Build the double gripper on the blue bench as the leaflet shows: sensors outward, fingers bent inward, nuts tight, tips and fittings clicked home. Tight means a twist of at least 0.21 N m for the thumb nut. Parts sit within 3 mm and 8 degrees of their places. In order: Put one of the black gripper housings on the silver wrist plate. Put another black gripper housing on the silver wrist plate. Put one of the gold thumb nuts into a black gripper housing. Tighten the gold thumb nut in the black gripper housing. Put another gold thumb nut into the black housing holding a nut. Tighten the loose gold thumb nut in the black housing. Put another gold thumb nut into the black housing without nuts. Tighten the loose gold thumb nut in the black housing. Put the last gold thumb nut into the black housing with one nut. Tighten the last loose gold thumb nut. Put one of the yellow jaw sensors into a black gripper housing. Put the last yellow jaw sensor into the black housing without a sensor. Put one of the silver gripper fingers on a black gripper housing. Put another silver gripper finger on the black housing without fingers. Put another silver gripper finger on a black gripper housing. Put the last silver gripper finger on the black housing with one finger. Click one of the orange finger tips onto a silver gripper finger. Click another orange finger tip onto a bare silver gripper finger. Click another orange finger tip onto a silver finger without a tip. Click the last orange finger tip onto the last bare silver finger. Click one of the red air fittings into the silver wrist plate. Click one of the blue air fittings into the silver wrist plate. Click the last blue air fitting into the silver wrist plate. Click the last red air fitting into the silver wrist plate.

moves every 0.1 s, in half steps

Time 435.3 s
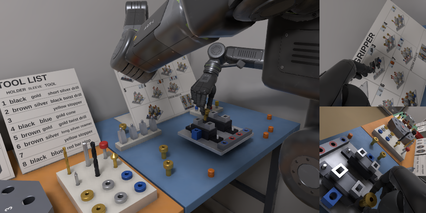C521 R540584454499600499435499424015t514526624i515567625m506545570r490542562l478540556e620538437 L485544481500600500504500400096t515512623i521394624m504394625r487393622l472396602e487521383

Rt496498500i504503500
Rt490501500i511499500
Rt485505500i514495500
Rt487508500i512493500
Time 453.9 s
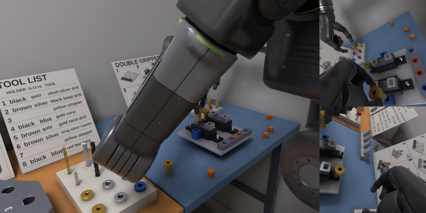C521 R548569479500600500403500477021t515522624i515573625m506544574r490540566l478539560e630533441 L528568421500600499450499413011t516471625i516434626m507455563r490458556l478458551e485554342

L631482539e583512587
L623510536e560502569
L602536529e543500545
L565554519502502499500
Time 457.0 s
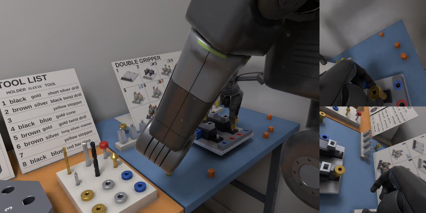C521 R548569479500600500403500477021t515522624i515573625m506544574r490540566l478539560e630533441 L559582431499600501449501414011t517471625i516434626m507455563r490457556l478458551e501558352

hold
Lt500483495
hold
Lt501484495i502516495m500500501
Lt501499499i501501499m500500502r500500502l500500501
L499498496t501505500i500495500m500500503r500501502l500501502
Lr500501503
Lt501503500i499497500m500500502l501501502
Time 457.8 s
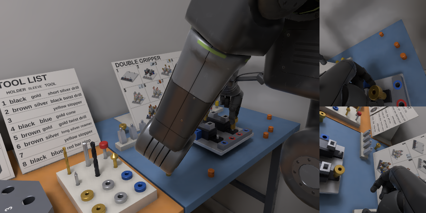C521 R548569479500600500403500477021t515522624i515573625m506544574r490540566l478539560e630533441 L559583431499600501449501414017t517475624i516430625m507455566r490458558l478459552e501558351

Lt501501500i498499500m500500502r500500502
Li499500500l501500502
Lt501496500i500504500m500500502r500500501
Lt501488498i502513498r500500501
Lt500480496i503520496
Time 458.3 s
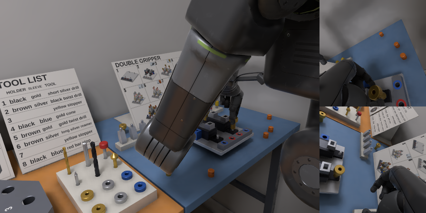C521 R548569479500600500403500477021t515522624i515573625m506544574r490540566l478539560e630533441 L559582431499600501449501414013t519471624i515432625m507456568r490458561l479459555e501558351

Lt495481495i503521494r500500501
Li503520494m500500501
Li504520494
Lt497481494i505521493l500500501
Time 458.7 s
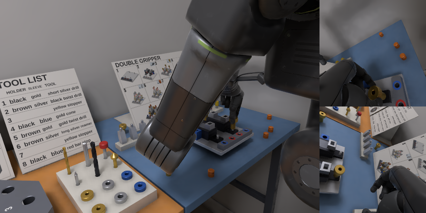C521 R548569479500600500403500477021t515522624i515573625m506544574r490540566l478539560e630533441 L560582430499600501449501414011t515470624i516433626m507456569r490458561l479459555e501558351

L497498500t497480494
Lt499479494i503521493
Lt500478495i501521493
Lt501477495i500521493
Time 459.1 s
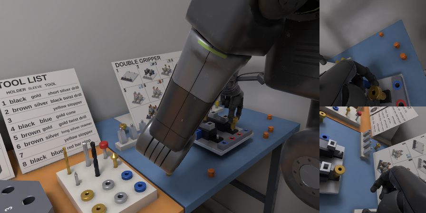C521 R548569479500600500403500477021t515522624i515573625m506544574r490540566l478539560e630533441 L560582431499600501449501414008t509469624i524436626m507456570r490458562l478459556e501558351

Lt503477495i498521493
Lt496496500i504503500
Lt496499500i503500500r500500501
Lt496502500i504497500
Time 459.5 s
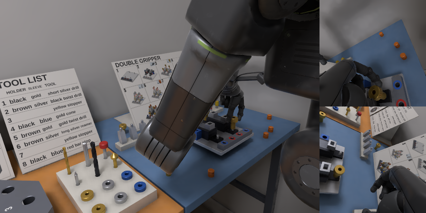C521 R548569479500600500403500477021t515522624i515573625m506544574r490540566l478539560e630533441 L559582431499600501449501414004t502467625i531439626m507456570r490458562l478459556e501558351

Lt498503500i501496500
Lt505506500i495493500
Lt513508500i488493500
Lt517506500i484495500
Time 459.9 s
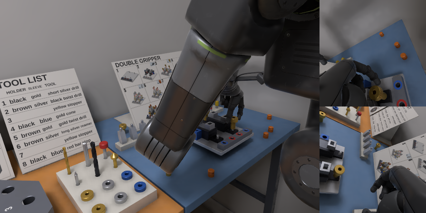C521 R548569479500600500403500477021t515522624i515573625m506544574r490540566l478539560e630533441 L559582431499600501449501414013t506472625i526432626m507456570r490458562l478459556e501558351

Lt513502499i488499500
Lt506493498i495508499
Lt502483496i501517496
Lt500480495i503521495
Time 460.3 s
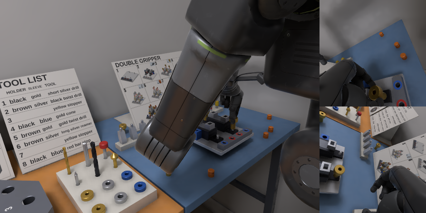C521 R548569479500600500403500477021t515522624i515573625m506544574r490540566l478539560e630533441 L559582431499600501449501414012t518471624i515433625m507456570r490458562l478459556e501558351

Lt496482495i503520494
Lt496482495
Lt496481494i504520493
Lt497480494i505521493
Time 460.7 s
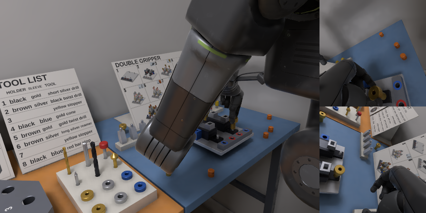C521 R548569479500600500403500477021t515522624i515573625m506544574r490540566l478539560e630533441 L560582431499600501449501414011t515471624i516434626m507456570r490458562l478459556e501558351

Lt498479494
Lt499477495i502521493
Lt501477495i500521493
Lt503476495i500521493
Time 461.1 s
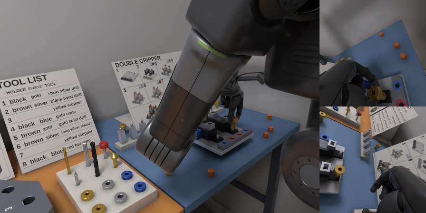C521 R548569479500600500403500477021t515522624i515573625m506544574r490540566l478539560e630533441 L560582430499600501449501414007t507468625i524436626m507456570r490458562l478459556e501558351

Lt505477495i498521493
Lt497498500i504501500
Lt496502500i504497500
Lt497503500i503496500
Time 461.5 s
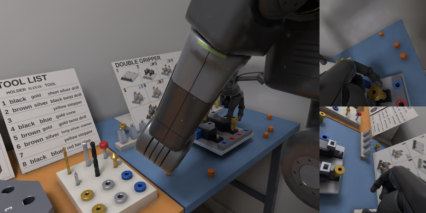C521 R548569479500600500403500477021t515522624i515573625m506544574r490540566l478539560e630533441 L559582431499600501449501414004t501466625i531439625m507456570r490458562l478459556e501558351

Lt502505500i498494500
L500498497t510508500i490493500
Lt516508500i485493500
Lt515505500i486496500
